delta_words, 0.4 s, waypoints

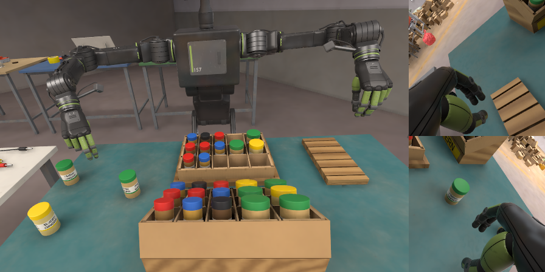R -400 397 613, 0 100 1, 50 1 -87, 54, tips 15 12 124, 24 81 125, 7 82 126, -10 40 66, -21 39 60. L 438 312 617, -1 100 0, 5 0 100, 15, tips 15 -32 124, 24 -62 126, 7 -62 125, -10 -41 66, -21 -39 59. Base. Camera 1317, -4 51 86, 100 7 0

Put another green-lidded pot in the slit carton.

R left 104 down 12 near 9 cw 2 open 1t500500500i500500500m500500500r500500500l500500500 L left 1 close 1t500500500i500499500m501500499r500500499l501500500 B500500500
